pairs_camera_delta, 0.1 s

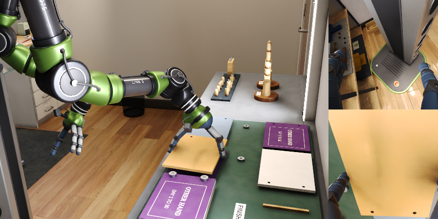R 112 132 1154, 12 93 34, -93 -2 37, 126, tips 0 -69 145, 12 94 134, -12 94 134. L -345 143 1293, -19 91 -37, -71 13 69, 126, tips 0 75 145, 12 -74 147, -12 -74 147. Base. Camera 612, -4 -93 -37

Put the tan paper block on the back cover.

R: position x=+1 y=+9 z=+3 rotation rx=+0.1 ry=+0.0 rz=+0.0 thumb thumb_x=+0 thumb_y=+15 thumb_z=+3 index index_x=+0 index_y=-8 index_z=+5 middle middle_x=+0 middle_y=-8 middle_z=+5 | L: position x=+0 y=+0 z=+0 | base forward=+0 left=+0 turn_left=+0.0
